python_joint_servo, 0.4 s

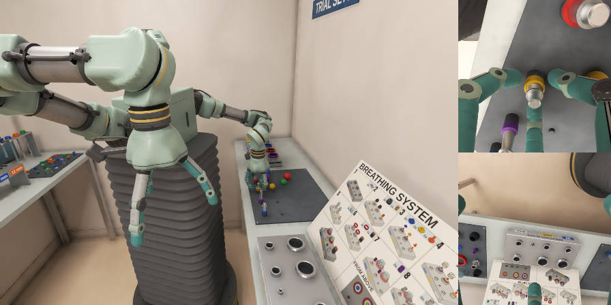R joints 5 121 3 110 -91 105 76, 330 -463 336, 0 0 -100, 0 100 0, 142, tips 0 -82 147, 71 41 147, -71 41 147. L joints 64 35 -82 125 -152 118 122, 372 128 30, 0 0 -100, 26 97 0, 32, tips 0 24 147, 21 -12 147, -21 -12 146. Torso joints 365. Base. Camera 558 -761 583, -31 87 -39, 95 31 -5
right.servo_j([0.082, 2.114, 0.053, 1.925, -1.587, 1.825, 1.326])
right.gripper.move(0.142)
right.move_thumb(0.000, -0.082, 0.147)
right.move_index(0.071, 0.041, 0.147)
right.move_middle(-0.071, 0.041, 0.147)
left.servo_j([1.116, 0.618, -1.423, 2.181, -2.646, 2.068, 2.122])
left.gripper.move(0.032)
left.move_thumb(0.000, 0.024, 0.147)
left.move_index(0.021, -0.012, 0.147)
left.move_middle(-0.021, -0.012, 0.146)
torso.move(0.365)
base.move(0.000, 0.000, 0.000)

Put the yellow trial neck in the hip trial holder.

left.gripper.move(0.017)
left.move_thumb(0.000, 0.016, 0.147)
left.move_index(0.013, -0.007, 0.147)
left.move_middle(-0.014, -0.008, 0.147)
